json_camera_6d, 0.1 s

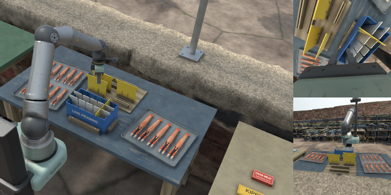R -272 -102 1842, -11 74 66, 14 67 -73, 28. Base. Camera 1401, 11 -74 -67
{"arm": {"position": [-0.272, -0.102, 1.842], "rotation": [0.985, -0.015, 0.175, 0.139, 0.672, -0.728], "gripper": 0.028}, "base": [0.000, 0.000, 0.000]}

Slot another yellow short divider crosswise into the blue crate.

{"arm": {"position": [-0.280, -0.117, 1.865], "rotation": [0.994, 0.090, 0.059, -0.017, 0.675, -0.738], "gripper": 0.028}, "base": [0.000, 0.000, 0.000]}
